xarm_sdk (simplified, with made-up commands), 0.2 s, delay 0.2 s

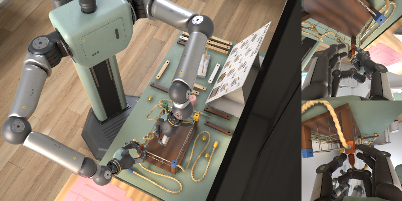R 516 -95 131, -25 85 -46, -97 -26 4, 24, tips 0 -22 145, 23 24 147, 0 20 147, -23 -21 97. L 556 -10 220, -22 -31 -93, 82 -57 0, 23, tips 0 21 145, 23 -24 147, 0 -19 147, -23 22 98. Base. Camera 1058 -305 1442, -46 25 -85, 55 83 -6
right.set_servo_cartesian([516.2, -95.2, 130.7, 174.5, 62.7, -80.1])
right.set_gripper_position(160)
right.move_thumb(0.0, -21.8, 144.8)
right.move_index(23.0, 24.5, 146.7)
right.move_middle(0.0, 19.6, 146.6)
right.move_ring(-23.0, -21.5, 97.2)
left.set_servo_cartesian([556.2, -10.3, 219.9, -179.9, 22.1, 55.5])
left.set_gripper_position(157)
left.move_thumb(0.0, 21.5, 144.5)
left.move_index(23.0, -23.9, 147.1)
left.move_middle(0.0, -19.5, 146.8)
left.move_ring(-23.0, 21.6, 97.5)
base.move(0.0, 0.0, 0.0)

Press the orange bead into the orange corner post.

right.set_servo_cartesian([524.6, -123.7, 151.1, 174.6, 62.6, -80.0])
right.set_gripper_position(159)
right.move_thumb(0.0, -21.4, 144.5)
right.move_index(23.0, 24.6, 146.7)
right.move_middle(0.0, 19.4, 146.2)
right.move_ring(-23.0, -21.5, 97.6)
left.set_servo_cartesian([556.1, -10.3, 219.8, -179.9, 22.1, 55.5])
left.set_gripper_position(159)
left.move_thumb(0.0, 21.8, 144.8)
left.move_index(23.0, -24.0, 147.1)
left.move_middle(0.0, -19.8, 146.9)
left.move_ring(-23.0, 21.6, 98.3)
base.move(0.1, 0.1, 0.0)
